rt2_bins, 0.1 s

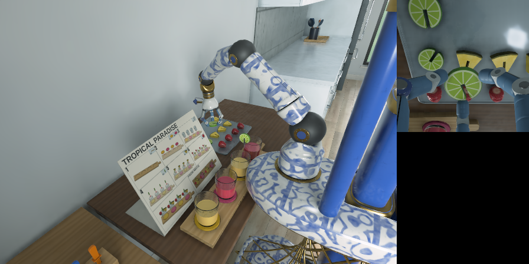R 536 -202 100, -12 -4 -99, -48 -87 9, 47, tips 0 -31 146, 27 16 146, -28 16 146. Base. Camera 2 724 691, 48 -71 -52, -84 -54 -4

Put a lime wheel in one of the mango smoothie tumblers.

0 116 130 134 131 138 161 197 128 128 128 128 128 128 128 128 128 128 128 128
